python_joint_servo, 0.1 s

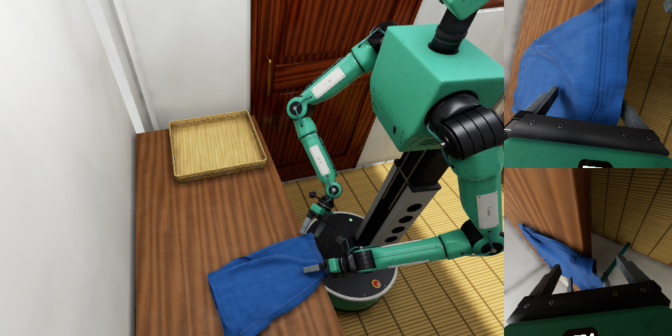R joints 46 5 -126 86 -19 -52 32, 361 140 817, 52 53 -67, -70 -19 -69, 105. L joints -29 18 -5 96 -146 18 -93, 377 292 789, 72 -20 -67, -70 -19 -69, 110. Torso joints 885. Base. Camera 693 741 1944, -9 -66 -75, -99 12 1
right.servo_j([0.803, 0.081, -2.191, 1.502, -0.325, -0.912, 0.551])
right.gripper.move(0.105)
left.servo_j([-0.510, 0.310, -0.090, 1.673, -2.549, 0.315, -1.622])
left.gripper.move(0.110)
torso.move(0.885)
base.move(0.000, 0.000, 0.000)

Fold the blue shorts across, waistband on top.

right.servo_j([0.802, 0.081, -2.191, 1.501, -0.326, -0.913, 0.551])
left.servo_j([-0.502, 0.304, -0.075, 1.692, -2.553, 0.347, -1.621])
